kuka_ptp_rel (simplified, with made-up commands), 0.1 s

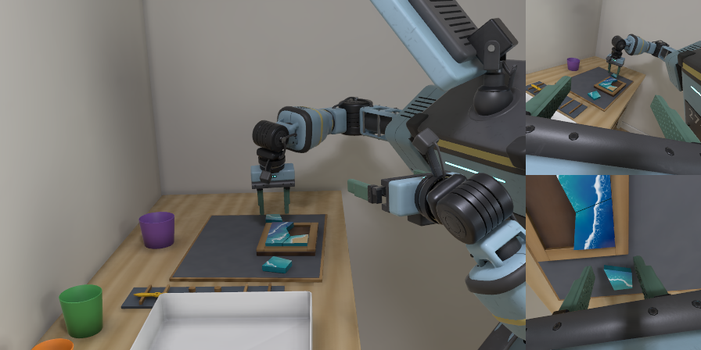R joints -6 91 38 113 -97 96 -48, 391 -522 66, -6 -16 -98, 95 -32 0, 54. L joints 71 32 -9 122 -67 71 -27, 432 111 299, 0 -100 -7, -100 0 -2, 110. Torso joints 337. Base. Camera 930 927 567, -32 -91 -25, -94 35 -5

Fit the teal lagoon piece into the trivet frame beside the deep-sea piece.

R: PTP_REL {A1 1.14, A2 -3.57, A3 1.48, A4 -2.49, A5 -0.39, A6 1.02, A7 -4.85}
